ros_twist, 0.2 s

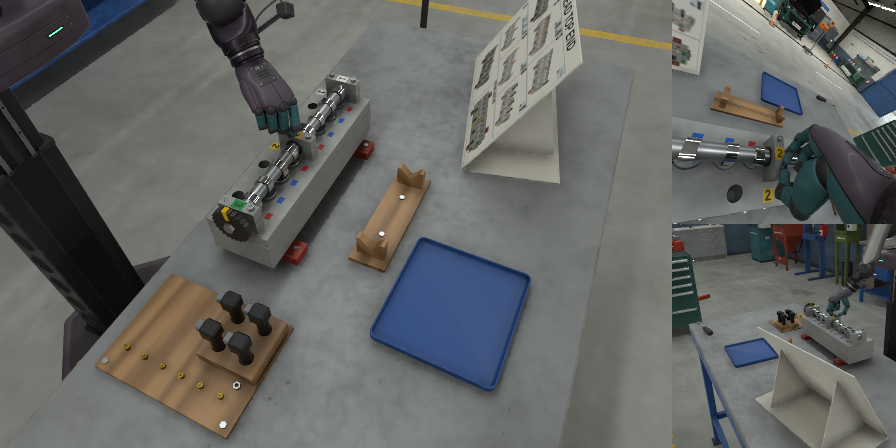R 485 210 1003, 3 -1 -100, 89 -46 3, 0, tips 16 36 106, 18 57 108, 7 44 63, -10 41 57, -22 41 51. Base. Camera 909 -358 1568, -33 56 -76, 89 45 -5

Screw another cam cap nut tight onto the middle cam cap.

twist: {linear: {x: 0.000, y: 0.000, z: 0.000}, angular: {x: 0.00, y: 0.00, z: 0.00}}
gripper: {position: 0.000}
thumb: {thumb_x: -0.022, thumb_y: -0.105, thumb_z: 0.070}
index: {index_x: -0.025, index_y: 0.100, index_z: 0.080}
middle: {middle_x: 0.000, middle_y: -0.004, middle_z: 0.007}
ring: {ring_x: 0.005, ring_y: 0.000, ring_z: 0.004}
little: {little_x: -0.002, little_y: -0.005, little_z: 0.006}
cmd_vel: {linear: {x: 0.000, y: 0.000}, angular: {z: 0.00}}
